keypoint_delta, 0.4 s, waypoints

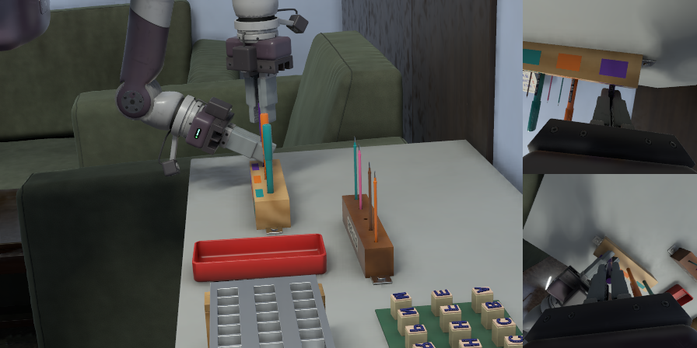R -18 336 1343, 0 100 0, 80 0 -60, 12. L -16 398 1342, 89 43 -14, 15 0 99, 9. Base. Camera 466, -2 31 95, 100 6 0

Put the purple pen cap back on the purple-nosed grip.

R499509499509501493490501507 L500500500499500491501500508 B500500500
